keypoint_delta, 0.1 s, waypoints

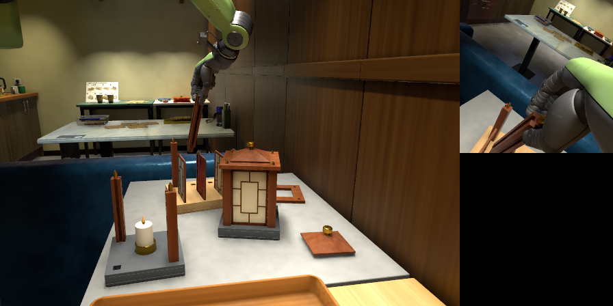R -84 72 908, -24 97 10, -42 -19 89, 14, tips 15 32 124, 23 61 125, 6 60 126, -10 43 56. Base. Camera 402, 0 25 97, 100 0 0

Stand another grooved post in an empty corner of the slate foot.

R498500500496497512507502488t501520493i498491497m499488495r500499500 B500500359
